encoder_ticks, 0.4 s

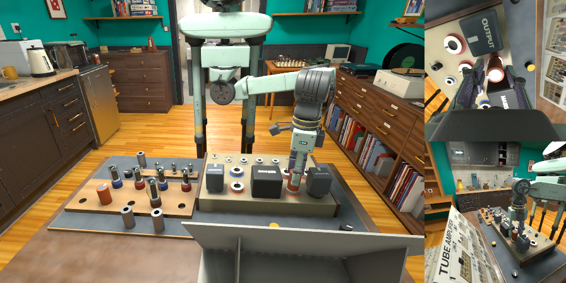R joints -73 102 80 99 77 98 80, 691 193 131, 0 0 -100, 95 -31 0, 44. Torso joints 619. Base. Camera 1203 -14 514, -88 -4 -48, -4 100 -2
1213,3207,2953,3174,2922,3164,2962,44,619,0,0,2048

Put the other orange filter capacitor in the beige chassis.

1242,3251,2912,3160,2872,3199,2928,44,619,0,0,2048
